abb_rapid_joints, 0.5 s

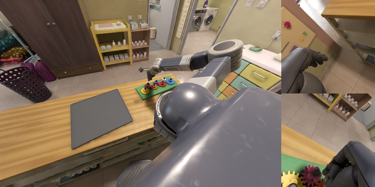R joints 90 103 -118 90 70 -35 57, 427 -576 906, 0 0 -100, 77 -64 0, 0, tips 21 44 81, 17 51 126, 6 43 75, -10 40 66, -22 39 60. L joints 107 4 -62 127 12 -92 -10, 333 408 875, -1 1 -100, -87 -50 0, 96, tips 15 12 123, 21 -106 124, 4 -106 125, -13 -107 122, -28 -104 102. Torso joints 560. Base. Head -50 48. Camera 85 -63 1420, 43 -51 -74, -76 -65 0
T_ROB_R: MoveAbsJ [90.0,103.0,-118.0,90.0,69.9,-35.5,57.0], vmax, fine, tool0;
T_ROB_R: g_MoveTo 0.0;
T_ROB_R: Set_thumb [21.1,43.7,80.6];
T_ROB_R: Set_index [16.6,51.3,125.5];
T_ROB_R: Set_middle [6.0,43.4,74.7];
T_ROB_R: Set_ring [-10.1,40.0,65.9];
T_ROB_R: Set_little [-22.0,39.2,59.8];
T_ROB_L: MoveAbsJ [107.2,4.1,-61.9,126.5,11.9,-92.0,-9.8], vmax, fine, tool0;
T_ROB_L: g_MoveTo 96.0;
T_ROB_L: Set_thumb [15.1,12.0,123.1];
T_ROB_L: Set_index [21.1,-105.7,124.2];
T_ROB_L: Set_middle [4.0,-106.2,125.3];
T_ROB_L: Set_ring [-12.5,-106.9,121.5];
T_ROB_L: Set_little [-28.1,-104.4,102.2];
Set_torso [560.0];
Set_base [0.0,0.0,0.0];
Set_head [-49.6,47.8];

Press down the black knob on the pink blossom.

T_ROB_R: MoveAbsJ [104.2,102.5,-102.9,108.9,65.9,-49.4,58.0], vmax, fine, tool0;
T_ROB_R: Set_thumb [21.7,44.6,80.4];
T_ROB_R: Set_index [16.9,47.5,124.1];
T_ROB_R: Set_middle [5.9,43.5,74.6];
T_ROB_R: Set_ring [-10.0,40.0,65.8];
T_ROB_R: Set_little [-22.1,38.6,59.8];
T_ROB_L: MoveAbsJ [107.2,4.0,-61.9,126.5,11.8,-91.9,-9.9], vmax, fine, tool0;
Set_base [-0.1,0.1,0.0];
